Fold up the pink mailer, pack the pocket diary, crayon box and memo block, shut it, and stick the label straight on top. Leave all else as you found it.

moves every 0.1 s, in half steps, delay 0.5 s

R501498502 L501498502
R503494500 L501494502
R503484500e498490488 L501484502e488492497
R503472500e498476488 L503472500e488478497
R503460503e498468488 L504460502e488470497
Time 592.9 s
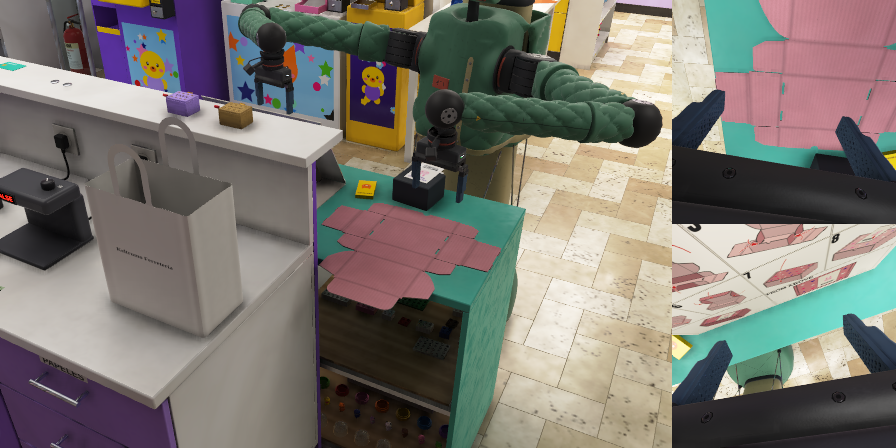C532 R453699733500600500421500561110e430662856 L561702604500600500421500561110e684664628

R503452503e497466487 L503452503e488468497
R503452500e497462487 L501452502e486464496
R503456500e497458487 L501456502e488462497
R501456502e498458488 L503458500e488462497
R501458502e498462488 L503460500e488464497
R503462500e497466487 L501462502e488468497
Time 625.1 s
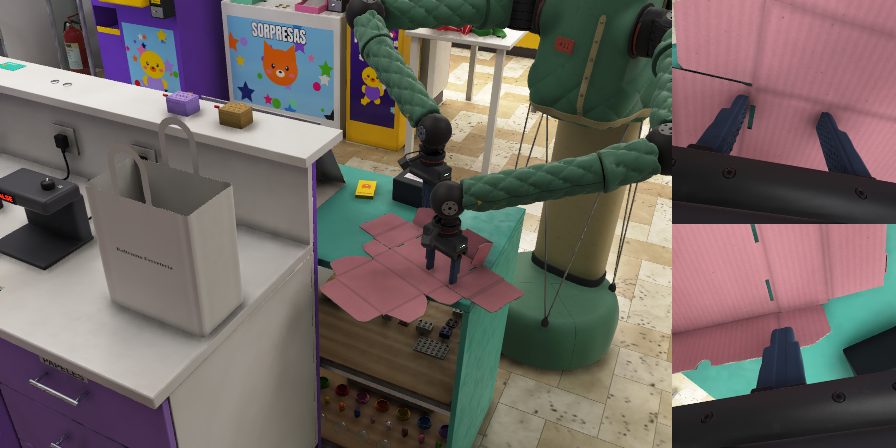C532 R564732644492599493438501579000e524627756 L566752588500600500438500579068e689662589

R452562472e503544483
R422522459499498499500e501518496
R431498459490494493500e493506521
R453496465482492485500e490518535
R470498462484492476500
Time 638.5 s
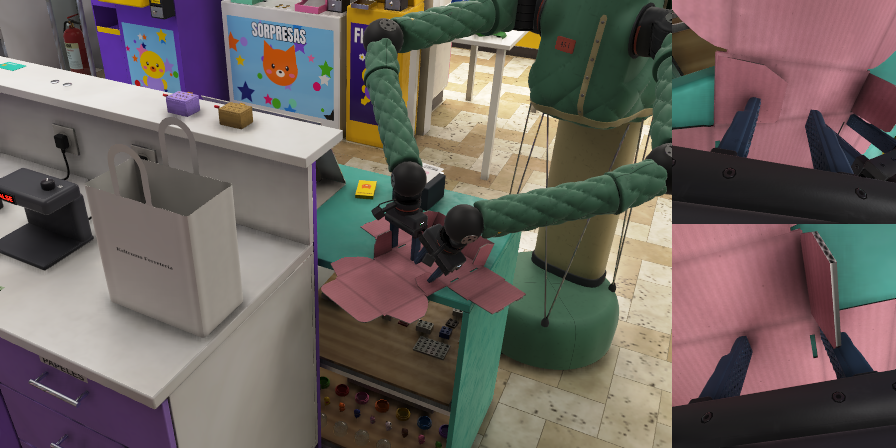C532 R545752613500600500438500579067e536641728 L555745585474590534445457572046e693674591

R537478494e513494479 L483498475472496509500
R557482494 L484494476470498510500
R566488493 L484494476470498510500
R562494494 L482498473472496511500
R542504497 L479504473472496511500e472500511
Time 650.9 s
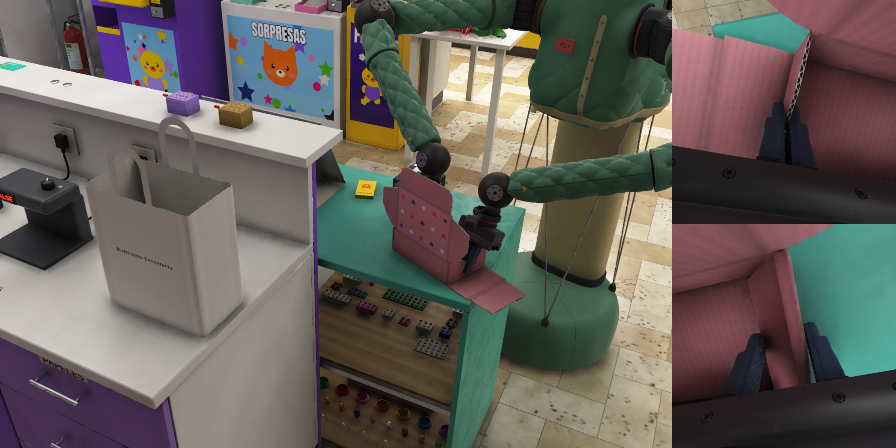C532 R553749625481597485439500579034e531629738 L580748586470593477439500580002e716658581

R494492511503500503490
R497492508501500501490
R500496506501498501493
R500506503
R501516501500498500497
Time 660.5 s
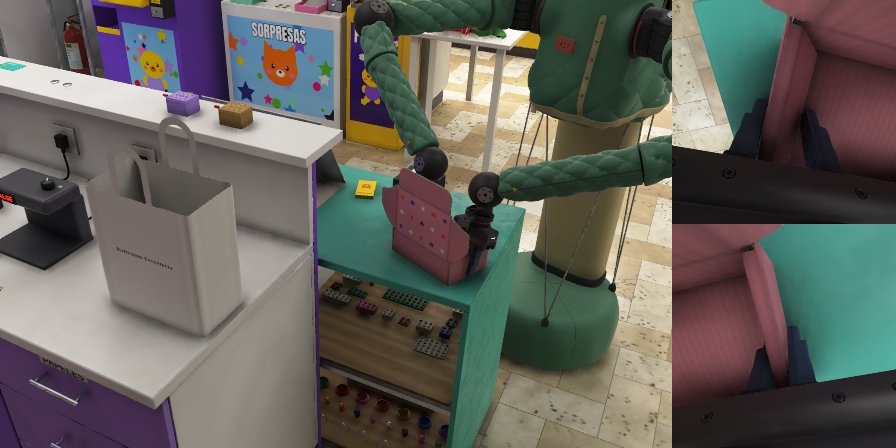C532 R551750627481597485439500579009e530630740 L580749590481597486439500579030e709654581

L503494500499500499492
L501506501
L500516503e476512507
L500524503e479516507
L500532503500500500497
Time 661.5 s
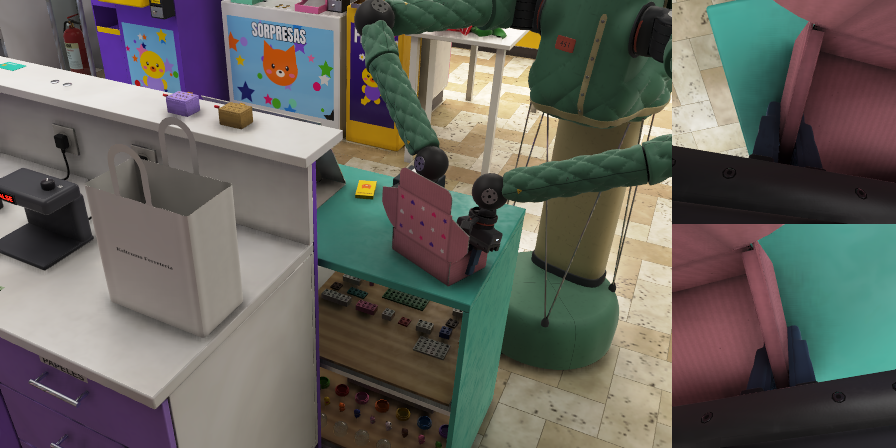C532 R551750628481597485439500580009e530631739 L581749588480597485439500579009e710654581

hold
L501500504
hold
hold
hold
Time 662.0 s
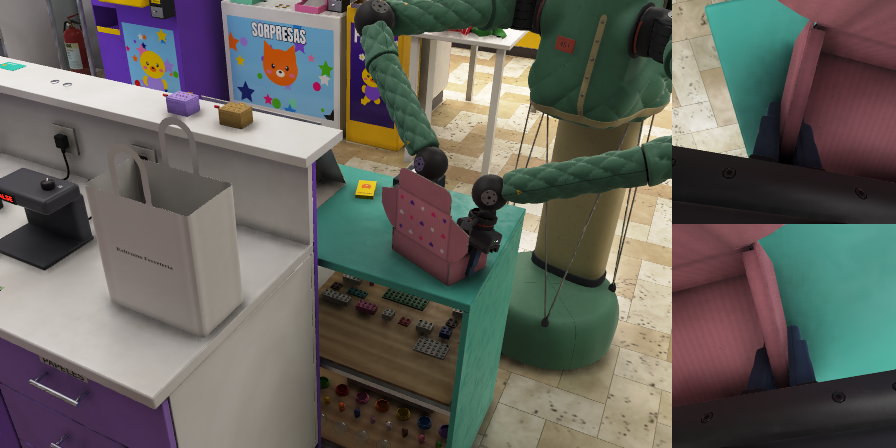C532 R550750627481597485439500579009e530630740 L581750588480597485439500579009e711654581

L501496501500500500500
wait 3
R500496503500500500517 L501496504500500500517
hold
L500496503
hold
hold
R501468501 L501468501
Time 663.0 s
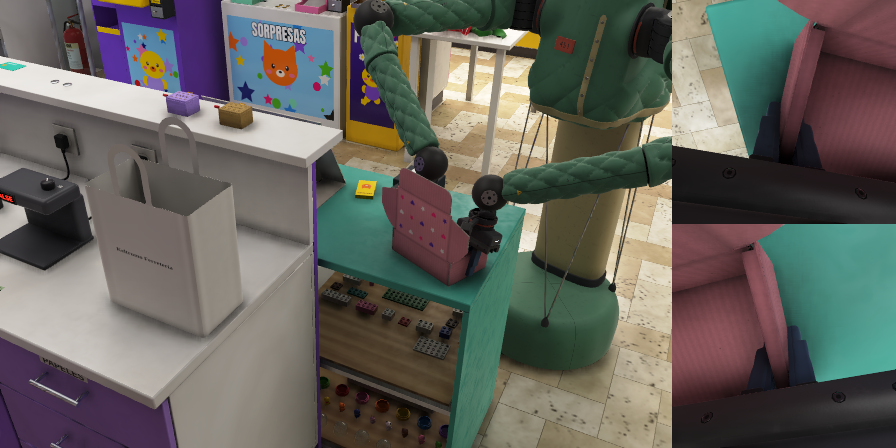C532 R551750627481597485439500579009e530630740 L581750588480597485439500579009e711654581

R501426501500500500540e499474507 L503430503500500500534
R500400506499504501540e500454508 L503402503501500499500
R497402508500508503529e501458507 L508398500503500497500
R482428524500516503500e496474518 L530414493510500496500
R459460547499526504500e490484530 L556434477516500496500
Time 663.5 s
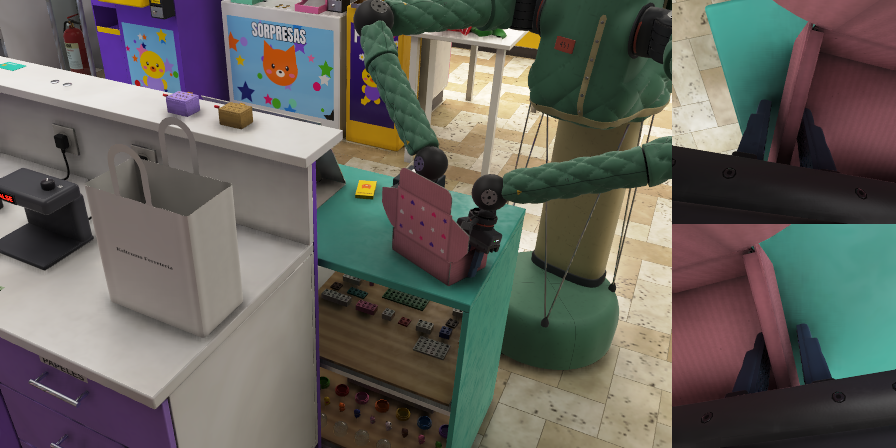C532 R550746627481597485439500579037e529629740 L581746587480597485439500579037e711653581

R439486564497532508500e486492540 L576446469518502496500
R430500568497534508500e485504541 L583452467517502494500
R421510565496534510500e485516538 L586454470517502494500
R411512558496534510500e486520534 L586452470517502494500
R410514548494534511500e487530527 L583452470518502493500
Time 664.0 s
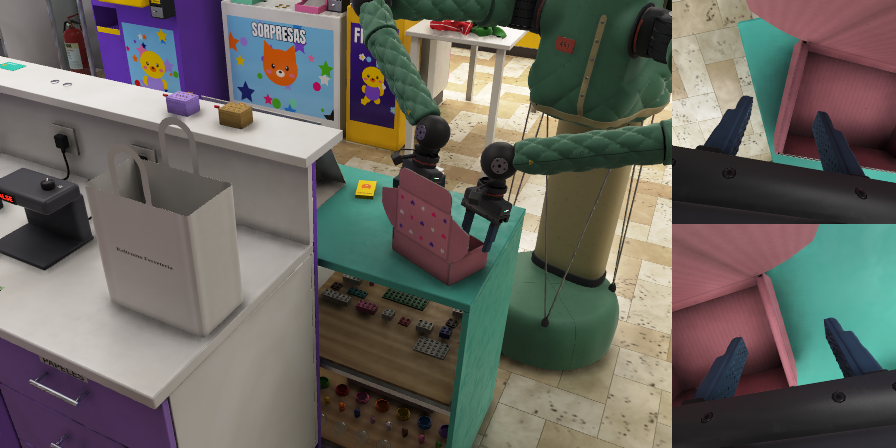C532 R546728633477596487449499586076e528616748 L588725585483598492439496579060e721643578

R405516539493534510500e485556530 L582452469518500493500
R404518529492534511500e487560521 L559466477513500496500
R403518522493532513500e494546503 L523486491506500497500
R401518515493534513500e501532482 L503496500
R404522509494534511500e504532473
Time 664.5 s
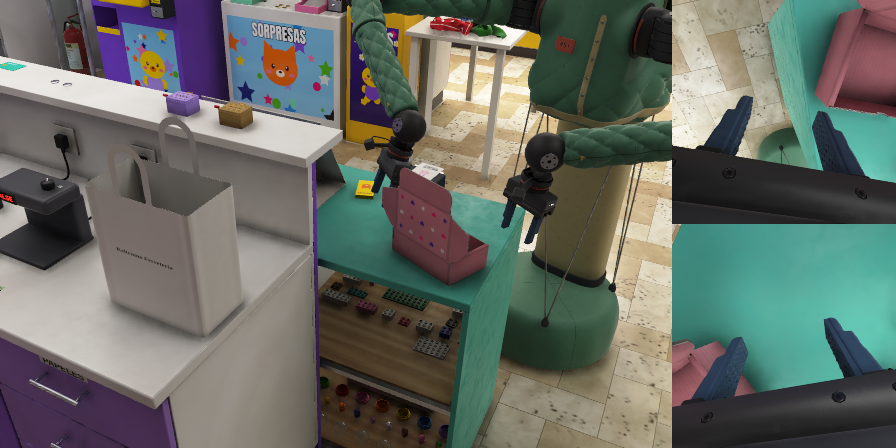C532 R525730648465593492478500598076e523617762 L610712577487599508440486579060e743639577

R412520498496534510500e508536458
R421518489499536507500e514540438
R439520473503534503500e522546418
R456518453506532497500e532552394
R471520435507534496500
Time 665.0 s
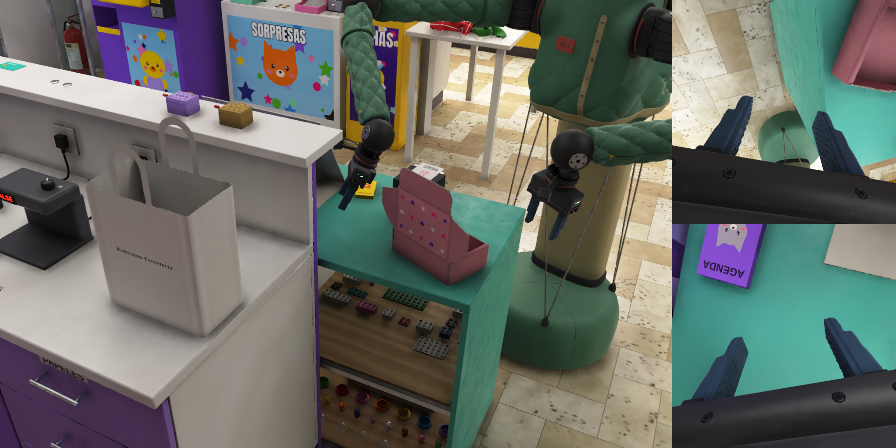C532 R496737652454589501513506599076e521627765 L617708573489598514440482578060e749638577

R480518421506534497500
R491516441504522499500
hold
hold
R500494506499500501500
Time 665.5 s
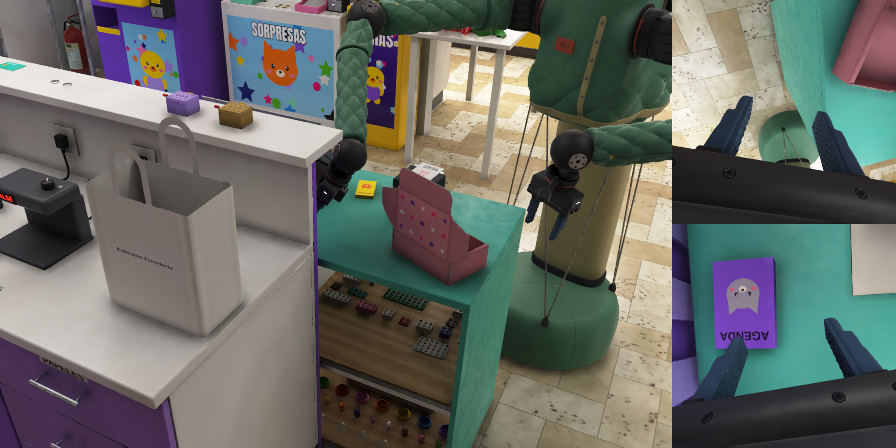C532 R482742643457588518541502591076e527636746 L617708573489598514440483578060e749638577

hold
hold
hold
hold
L500498503
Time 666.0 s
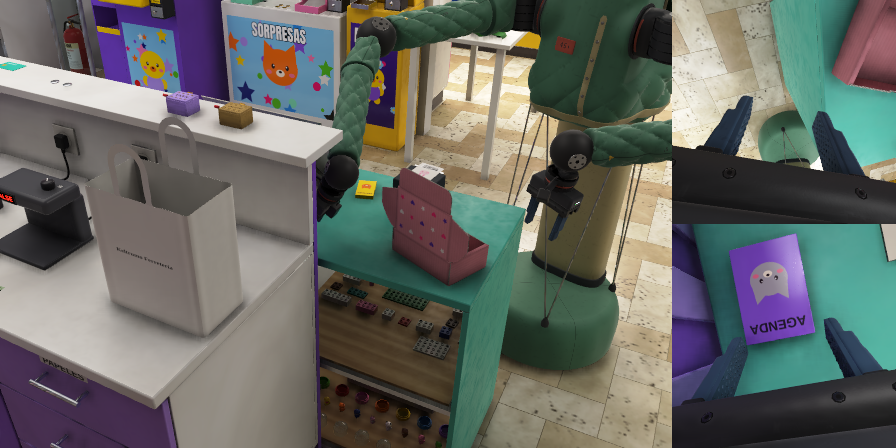C532 R481745635459588524550500586076e532641736 L618708574489598514440483578060e749637577

hold
hold
hold
R466500523500500500521
R437506541500502500500e503528497
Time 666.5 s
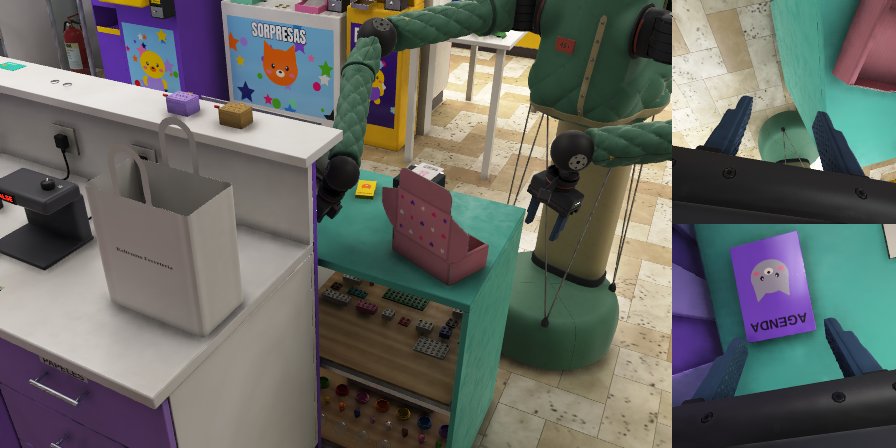C532 R481745635459588524550500586076e532642735 L618709573489598514440482578060e749638577

R439520541
R466528523
R486522511
hold
R503496503
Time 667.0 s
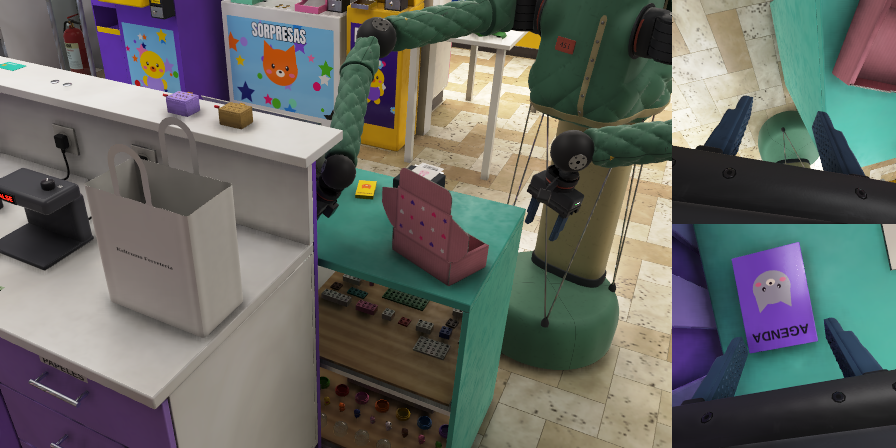C532 R472746640459588524551500586097e531643738 L617709573489598514440482578060e749638577

R501496504500500500460
R499498504500500500460
R500498503500500500460
R500498503500500500460
R500494503500500500490
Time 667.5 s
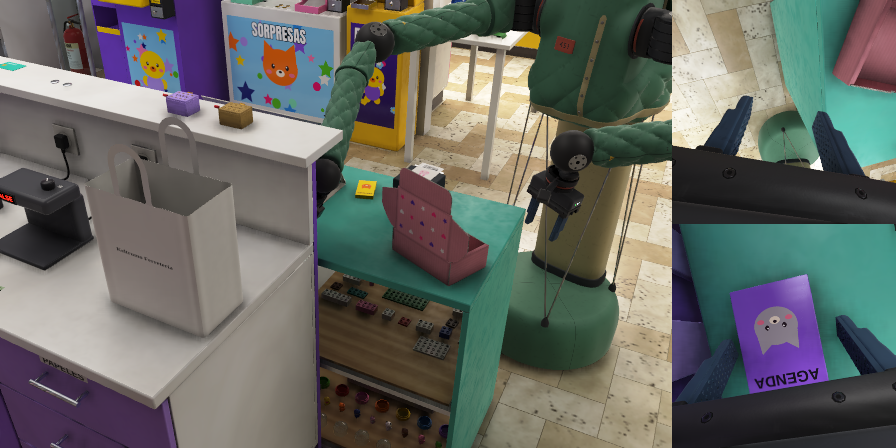C532 R470750642459588524551500586097e531646738 L618709573489598514440482578060e749638577

R500476503500500500490
R501460504500500500490
R501466504
R501484504
hold
hold
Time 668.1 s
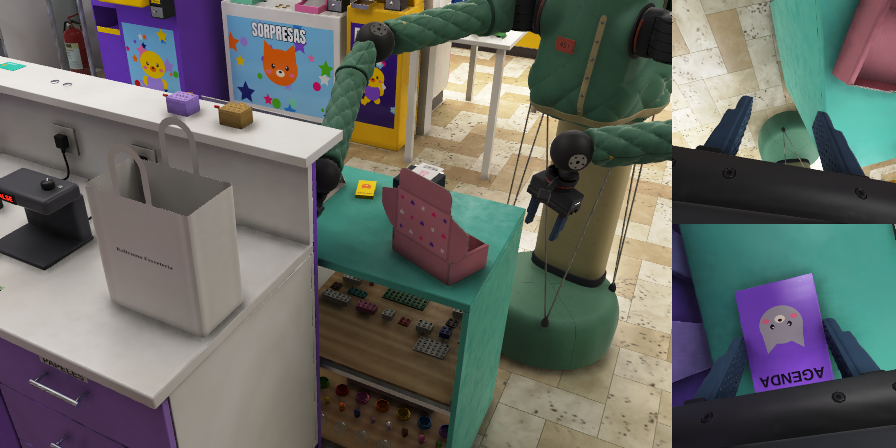C532 R470750642460588524551500586074e530645738 L617709573489598514440482578060e749638577

hold
hold
hold
hold
hold
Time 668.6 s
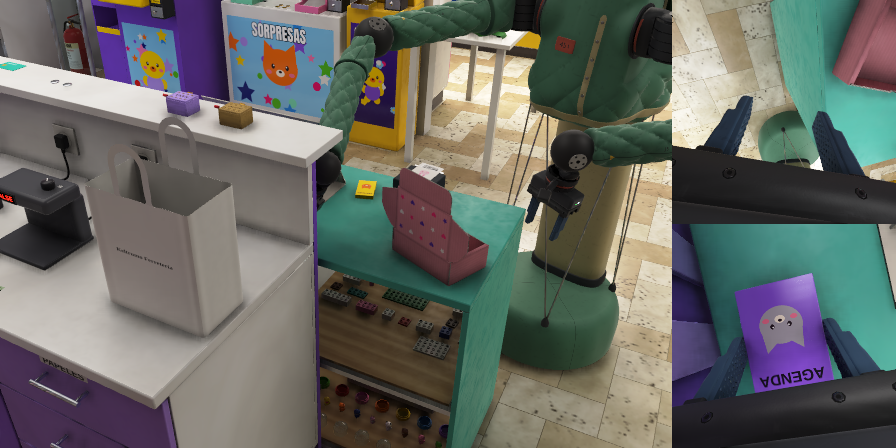C532 R470745642460588524551500586074e530643739 L618709573489598514440482578060e749638577

hold
hold
R501496504
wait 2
R500496503
R518490513499492501500e500502500 L500496503
R555482532497478500500e480476543
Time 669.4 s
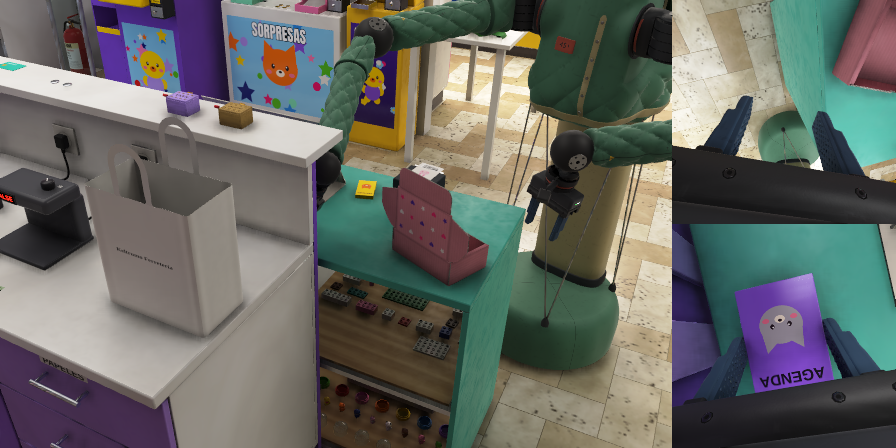C532 R470745642460588524551500586074e530643740 L617709573489598514440482578060e749638577

R581474549497468500500e471460567
R591472553496468499500e475464571
R592474546494470497500e482470561
R598478538494470497500e487478547
R599476525497470497500
R605472511499470499500
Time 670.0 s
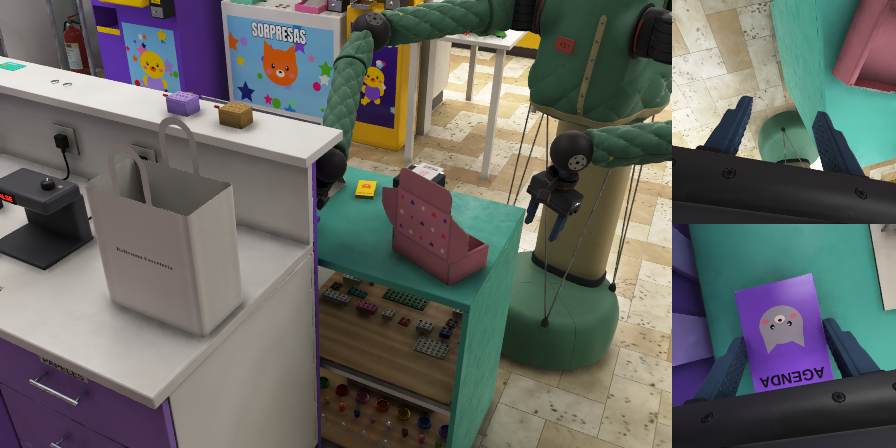C532 R477743646457588519541501591074e525635751 L617709573489598514440482578060e749637577

R607476502500472497500e501488496
R609474495500474497500e504488484
R607472488500474497500e507486476
R607476485503474497500
R606474478503474497500
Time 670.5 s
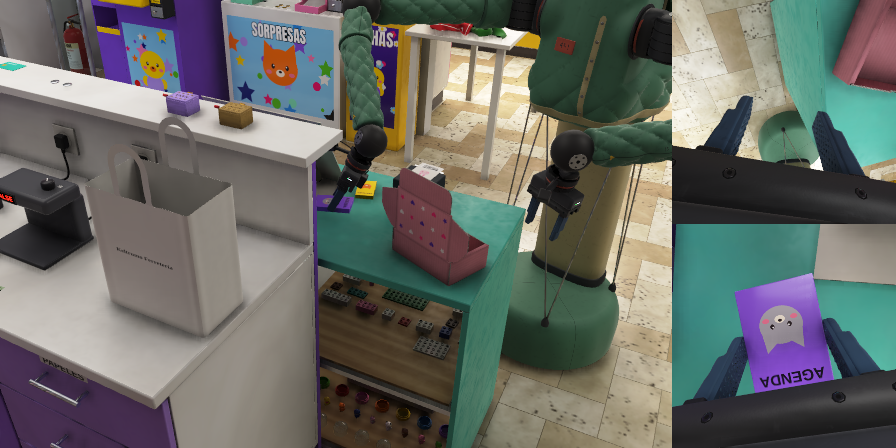C532 R506736655454589500511505599074e521626767 L617709573489598514440482578060e749638577

R605476474503474497500e513496453
R602478468503474497500e517492443
R599478460501472499500e522492432
R593480449503472500500e525494426
R582482437501472501500e527502425
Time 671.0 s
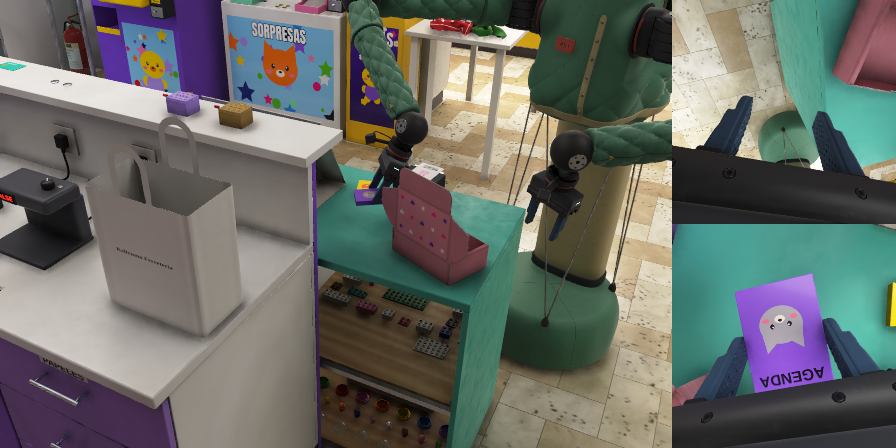C532 R531730653457590492489504599074e522620764 L617709573489598514440482578060e749638577

R569486422501470501500e532506416
R546490408500470503500e535510416
R524496399499472504500e535514422
R508506395496476504500e535524425
R500526409496482504500
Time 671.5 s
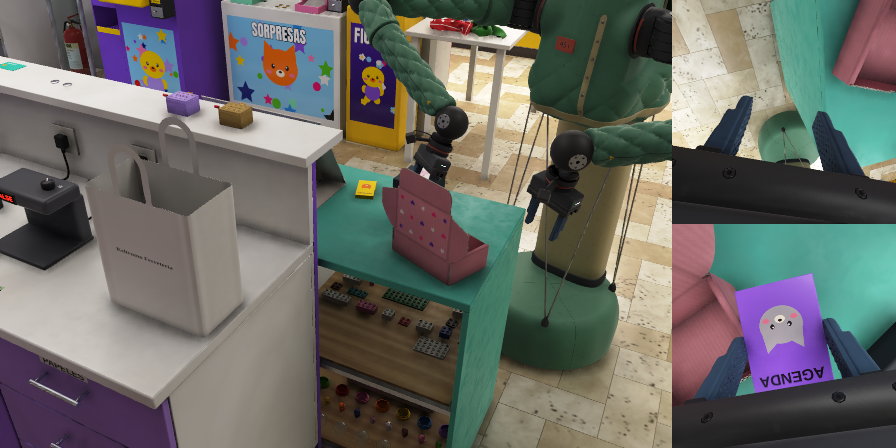C532 R558725641461590483464502593074e528616748 L618709573489598514440482578060e749638577

R497556441497488503500
R497582472497494503500e520570455
R497600492e517574463
R499586501
R500556506
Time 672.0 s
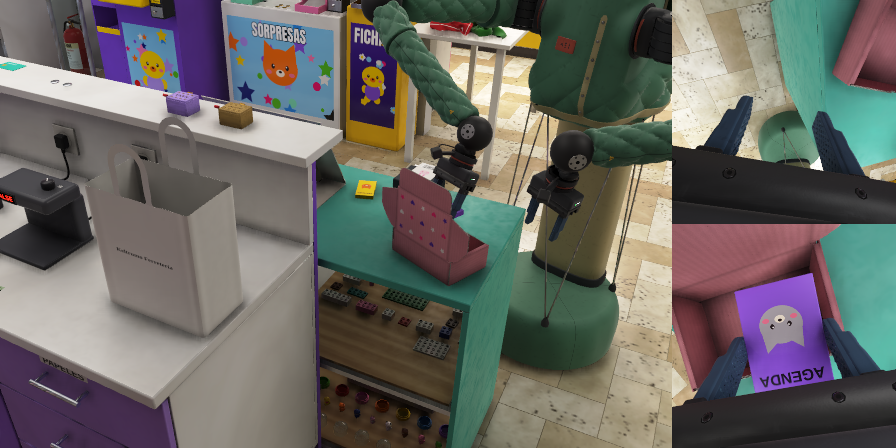C532 R566727612463589473441500581074e536619729 L617709573489598514440482578060e749637577

R500524506500500500517
hold
R500498503
hold
hold
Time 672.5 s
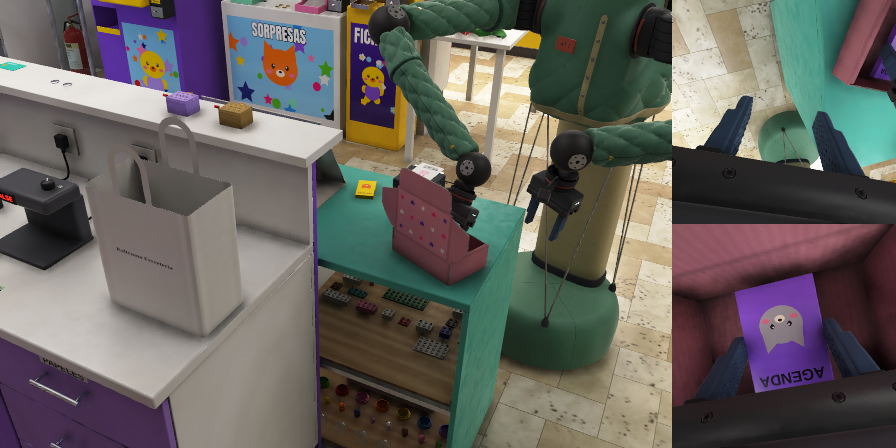C532 R566747608463588471439500579074e539633722 L617709573489598514440483578060e749637577

hold
hold
hold
R500452503e503480497
R499408504500498500494e496454510
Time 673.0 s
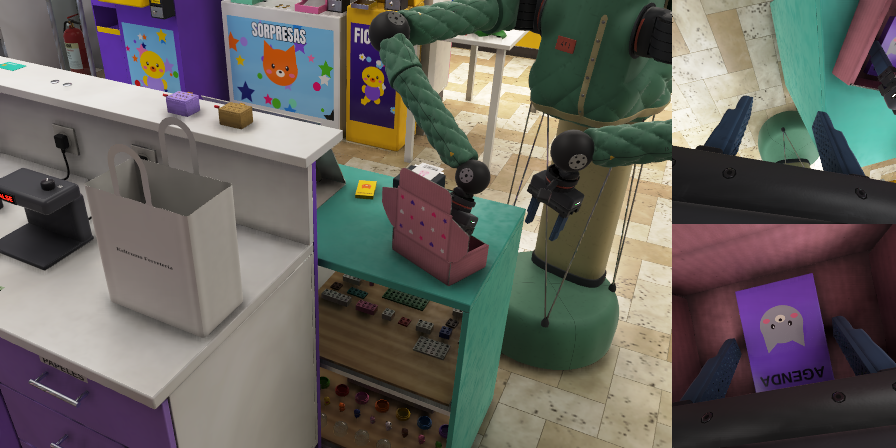C532 R566749608463588472439500579091e539634722 L617709573489598514440482578060e749637577

R496396516501494499500e490448521
R487412533503490497500e482452538
R472442560507486496500e472466557
R461470585508482494500e464480574
R457492598508480494500e461490585
R455496599507480496500e462498589
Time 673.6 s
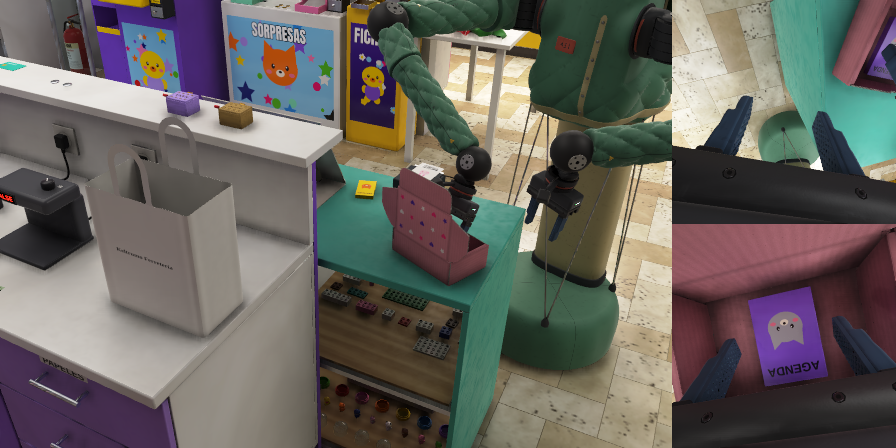C532 R565733610464589471437500578085e537624726 L618709573489598514440482578060e749637577

R457496598507482496500e468498586
R457494598508482494500e471496589
R458496599508480494500e476500586
R458496599508480494500e478500593
R458494599508480494500e478520602
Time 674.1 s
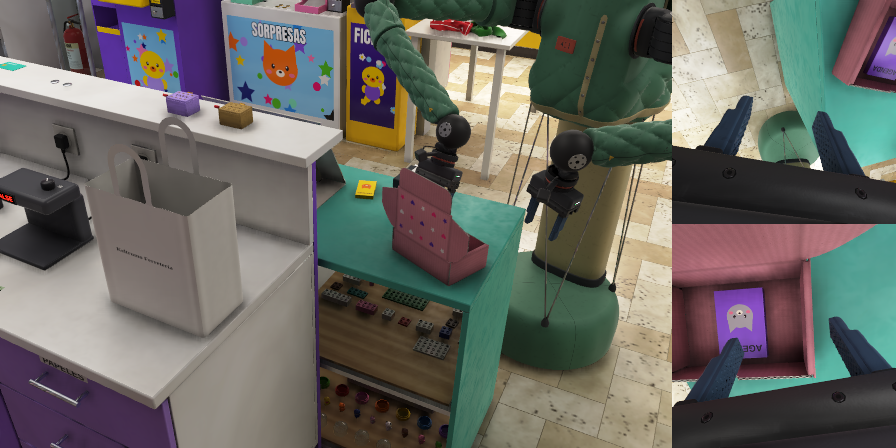C532 R556727630472592471426498567085e527616749 L617709573489598514440483578060e749638577

R458492599508480494500e479536609
R458494602510478493500
R461492599510478493500
R461492602508478494500e498524602
R462498601508478494500e500538602
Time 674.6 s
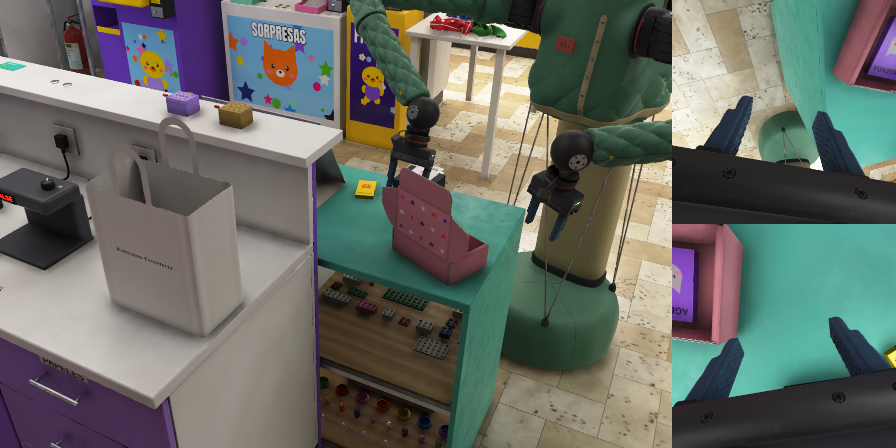C532 R544726656481595474414497552085e520615778 L618709573489598514440482578060e749638577

R461508602510480496500
R461516599511480497500
R464524596511478497500
R466528588510480496500
R480518557506488497500
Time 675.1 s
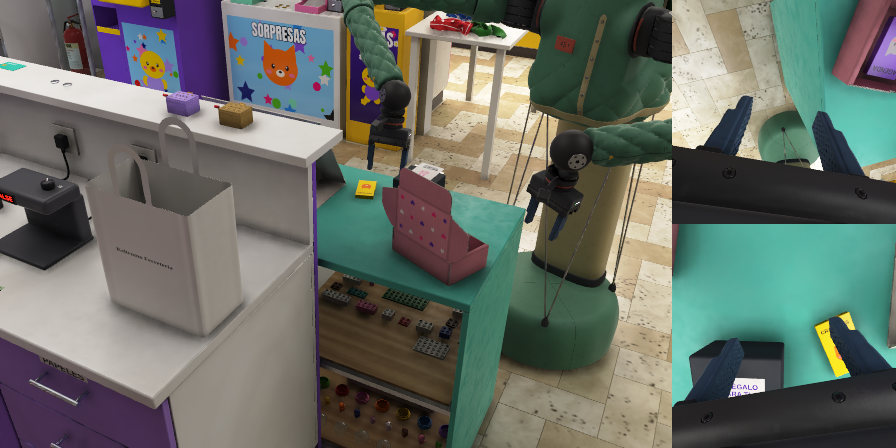C532 R533725683492597479406499533085e519621810 L617709573489598514440483578060e749638577

hold
R503496500501498501500
hold
hold
hold
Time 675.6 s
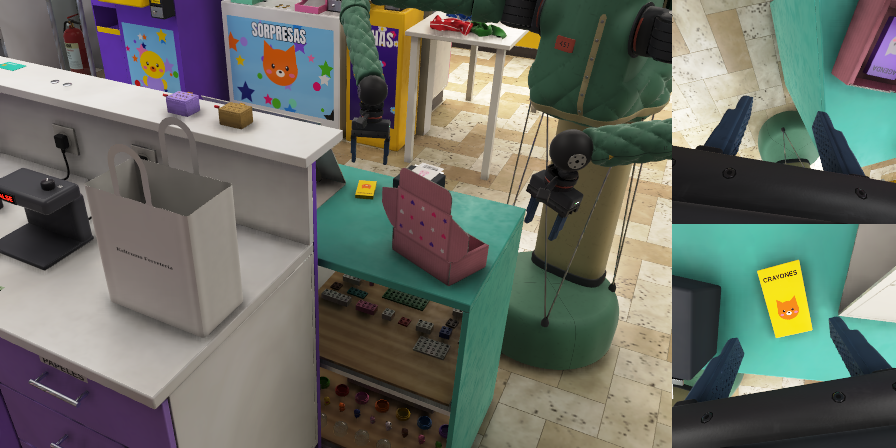C532 R524731706498599485401501516085e522627831 L617709573489598514440483578060e749638577

hold
hold
R504498499
hold
hold
hold
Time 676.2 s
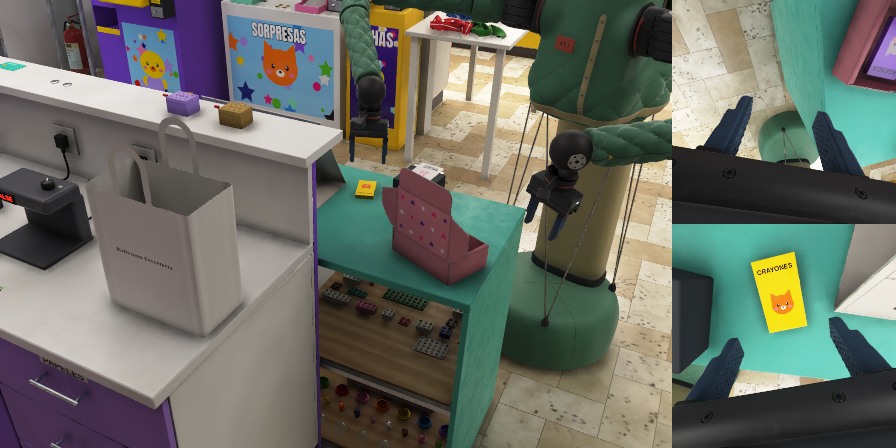C532 R524731706498599486401500515085e522627831 L617709573489598514440483578060e749638577

R499526484
R496558467
R496568465
R496562473500502500500
R499554487
R503542497
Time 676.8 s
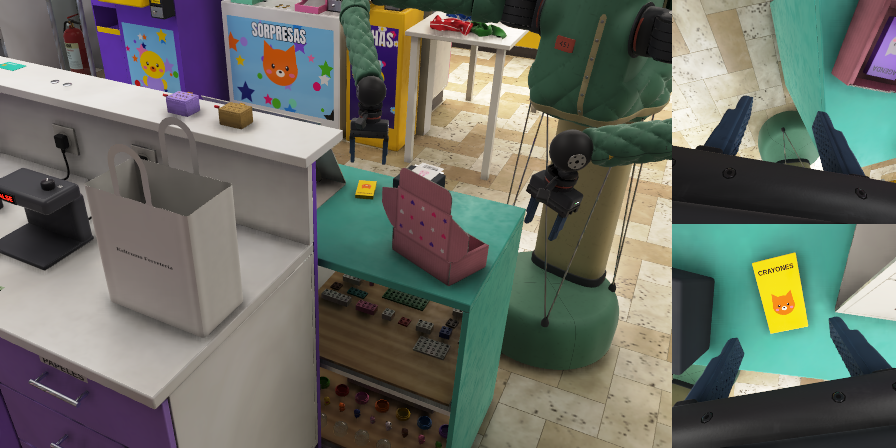C532 R524732705498599486401500515085e521627828 L617709573489598514440483578060e749638577

R503520503
hold
hold
R500498500500500500460
R500498500500500500460
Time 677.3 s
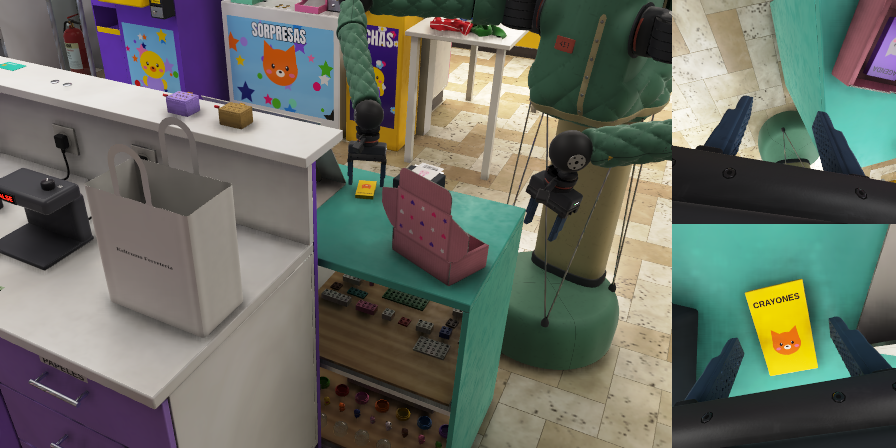C532 R523750698498599487401500516085e519634817 L617709573489598514440483578060e749638577

R501498501500500500460
R501496501500500500460e499498482 Le486506500
R501496501500500500460
R503496500499500501490
R503490503500500500490
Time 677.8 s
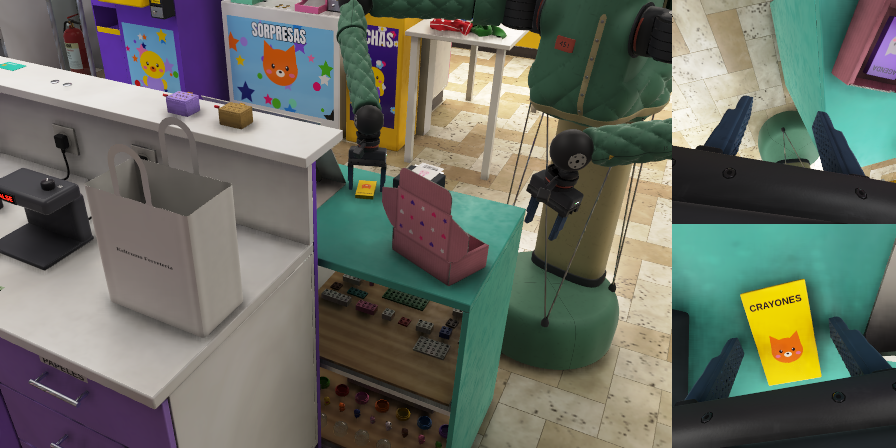C532 R523751698498599486401500516081e519635817 L617709573489598514440483578060e749638577

R501452501500500500490
R501418501
R503434500e501478501
R504476501
R503496500
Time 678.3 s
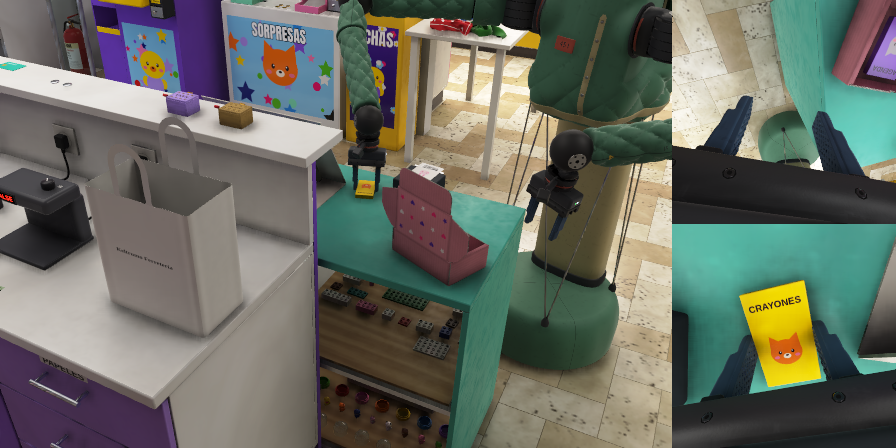C532 R523751698498599486401500516054e519634817 L617709573489598514440483578060e749638577

hold
hold
hold
hold
R513466473500508500500
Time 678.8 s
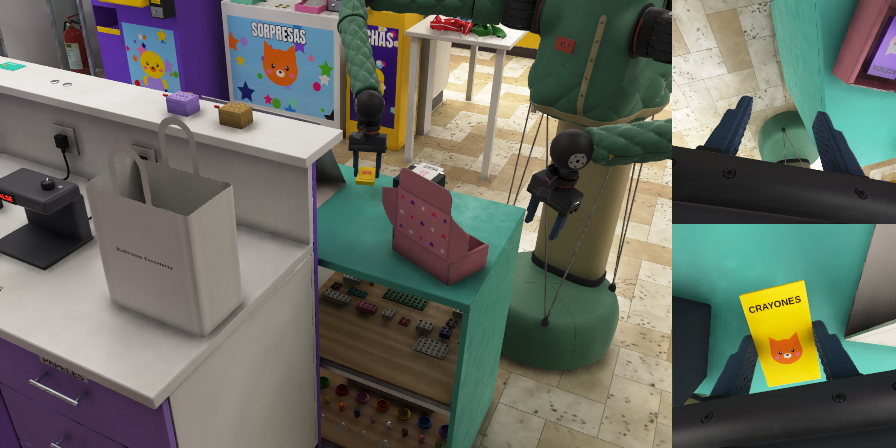C532 R523739698498599486401500516054e519630821 L617709573489598514440483578060e749638577

R524438442501518499500
R535430425504522499500e491470412
R545438423504520499500e493470408
R559458429503520497500e495480405
R570474432503522497500e497488404
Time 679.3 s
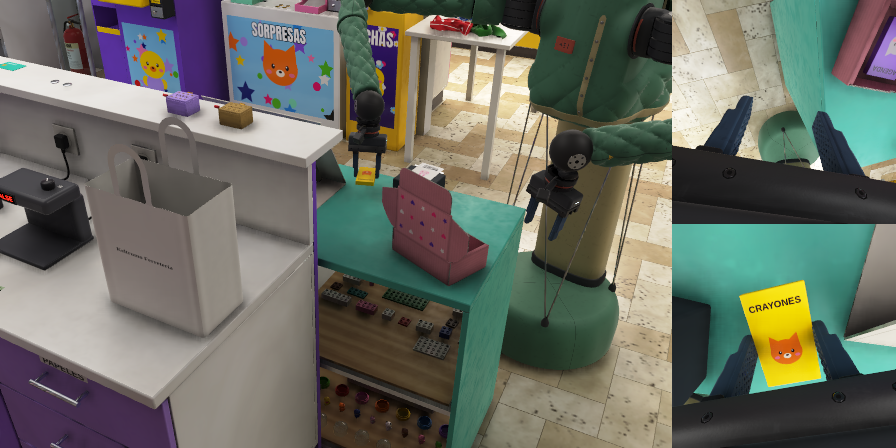C532 R523739698498599486401500517054e519629819 L617709573489598514440483578060e749638577

R576488435503522497500e501496394
R576496429501522499500
R568502423500522500500
R558502416500522500500e512508385
R548500409500522500500e518506383
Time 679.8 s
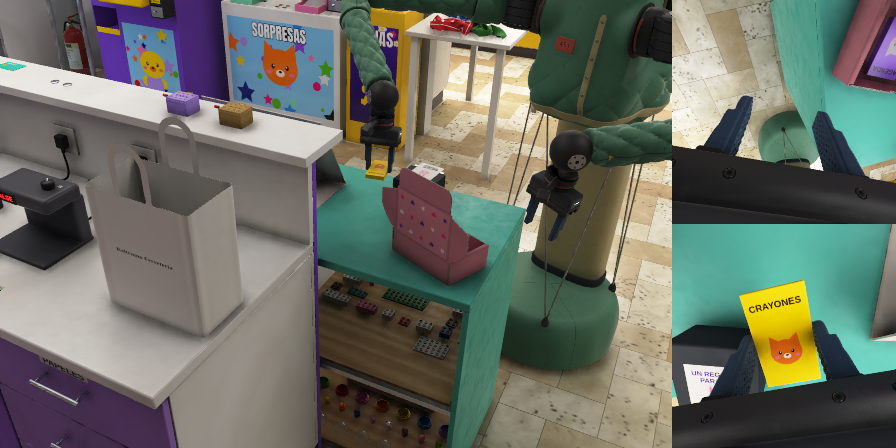C532 R537725677497599490407501538054e518622798 L617709573489598514440483578060e749638577

R541498408499520501500e522510387
R536498407497520503500e526514388
R531496404497522503500e531514390
R526496405497520503500e534518395
R525498404497520503500e538522397
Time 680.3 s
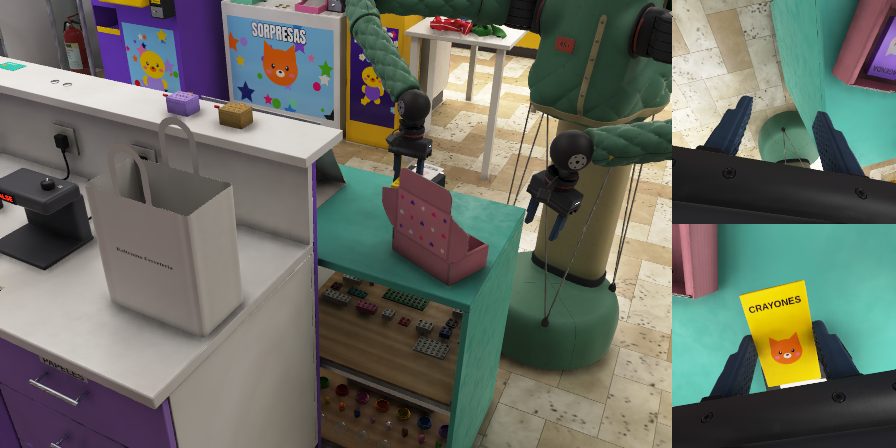C532 R552725657496600492416501554054e520621771 L617709573489598514440483578060e749638577

R522502404497520503500e542524398
R521506405497518503500e546524399
R519526418497514503500
R514548435497510503500
R507574465497506503500
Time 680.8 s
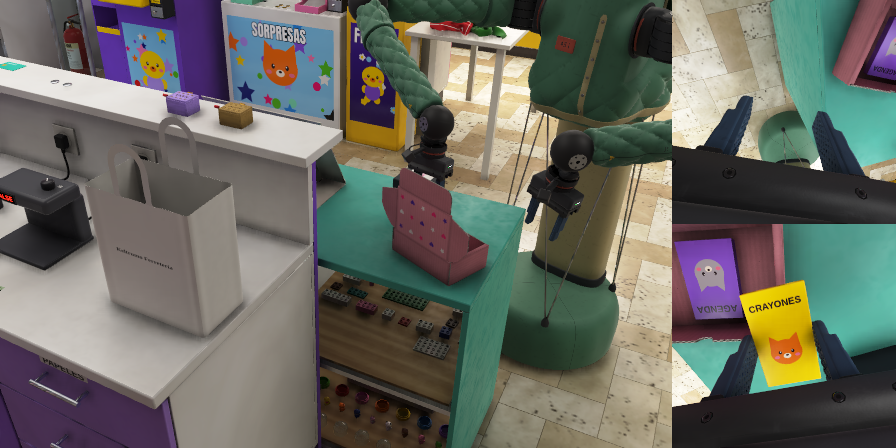C532 R562725628492599492430500571054e528623744 L618709573489598514440482578060e749638577

R500586492e518566467
R499570504e514550477
R499538507500500500517
R501512504
hold
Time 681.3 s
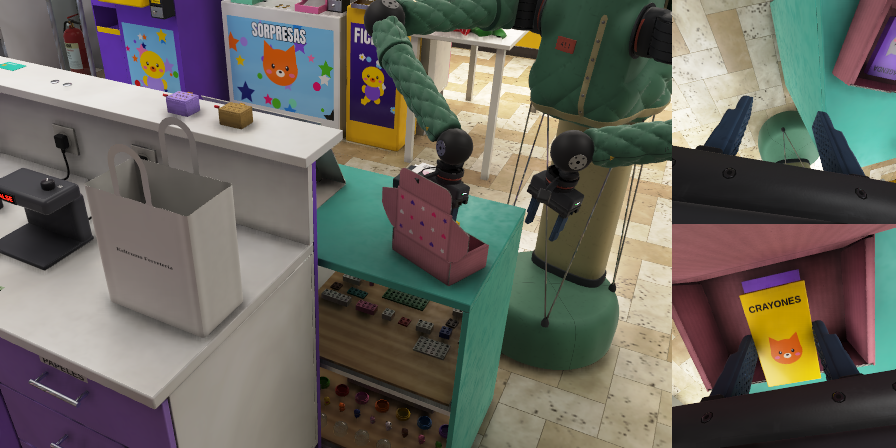C532 R566733608489599492439500579054e538631725 L618709573489598514440482578060e749637577

hold
hold
hold
hold
hold
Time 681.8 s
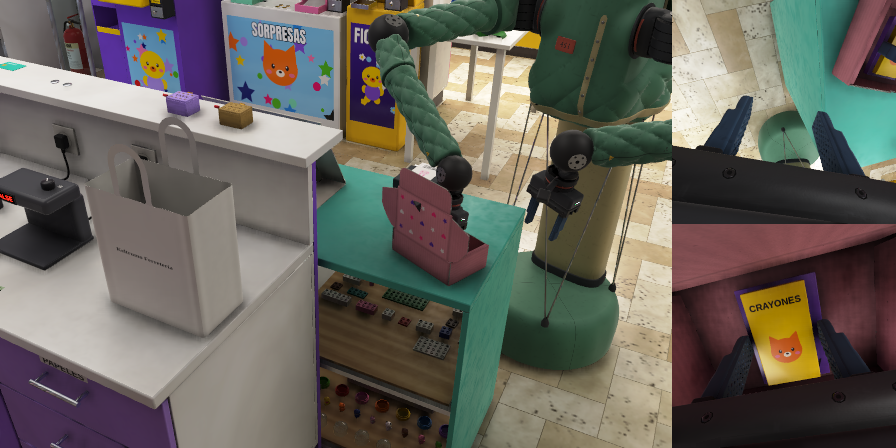C532 R566747608489599492439500579071e539637722 L617709573489598514440483578060e749637577

R497496506
hold
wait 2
R500454503 L518464521
R500412503497498500505e497464506 L536432541
R506388506497492500500 L545416551e535472504
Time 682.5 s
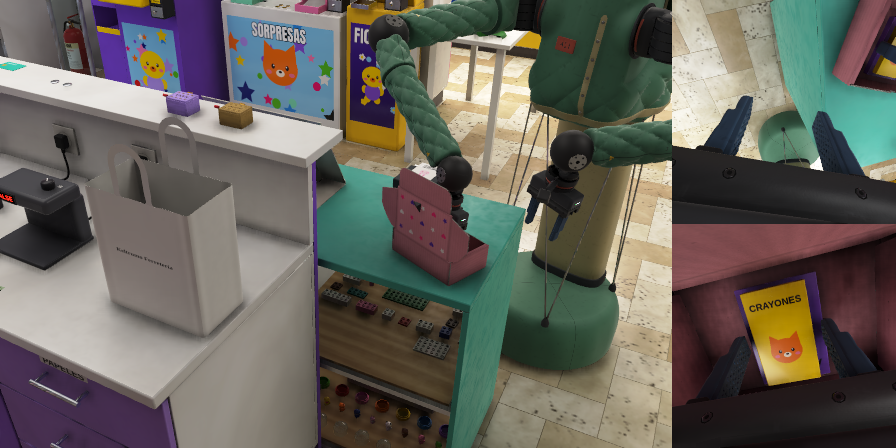C532 R566747608489599492439499579071e539637723 L617709573489598514440482578060e749637577

R513394510497486500500 L545418551
R523400514496478499500 L543420548
R533406518496474499500e493464518 L541422546
R541408521494472500500e494458520 L541422546
R544408521494472500500e496462518 L540426542
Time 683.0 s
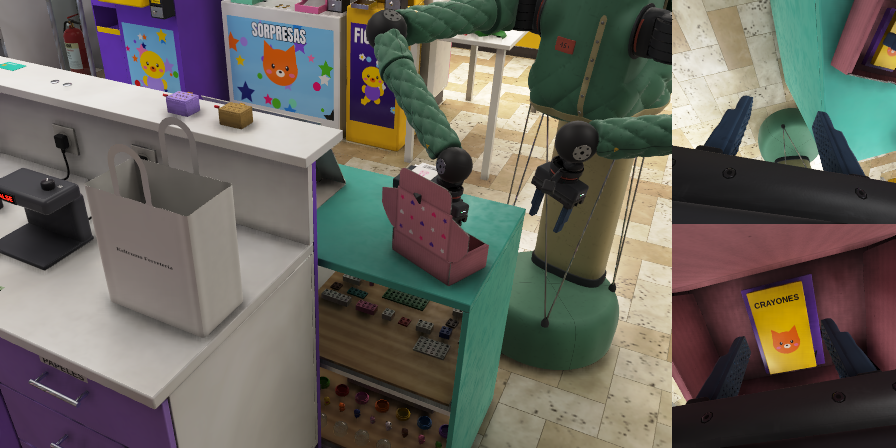C532 R566735608489599491438500578071e537628726 L622700578489598514440483578060e756633578

R543408525496472499500e494468523 L527454530
R544406524496472499500e496468521
R541406521494474500500e497470520 L499496504
R540412520494474500500e499474516
R526446514497484497500e500490506
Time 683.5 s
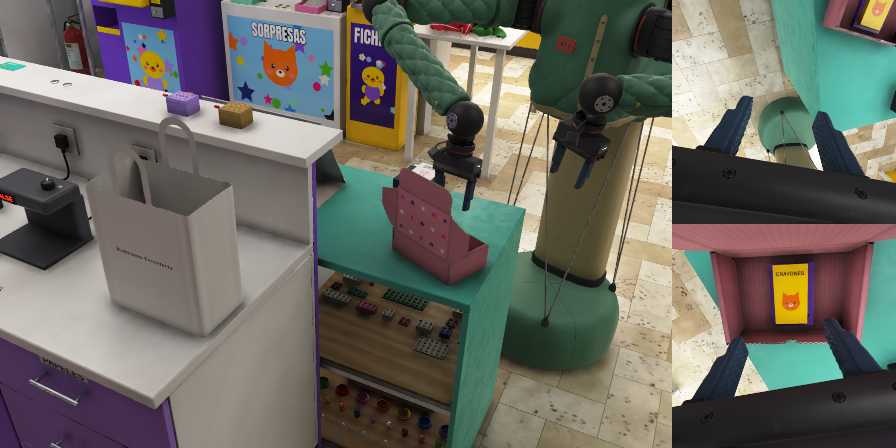C532 R574709612492598484422504563076e534614735 L634680590489598513440483578060e768626580

hold
hold
hold
L500498503
hold
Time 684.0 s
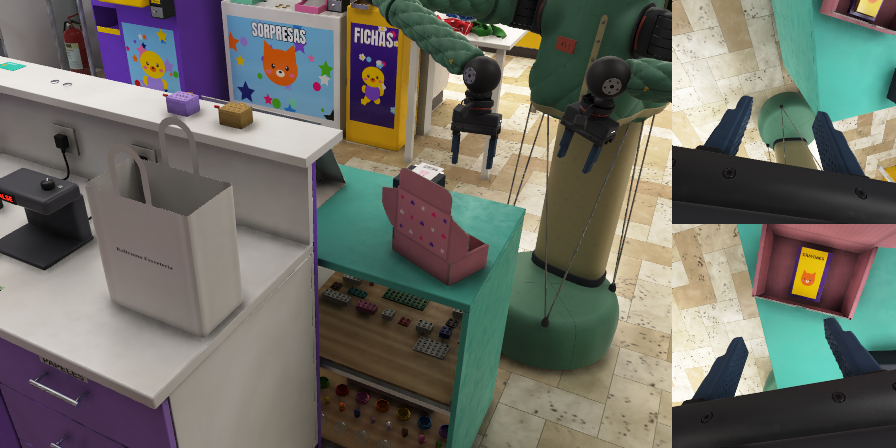C532 R585685617497597478409506542076e533604742 L636676592489598514440483578060e769625580

L500496506
L501494507
hold
hold
hold
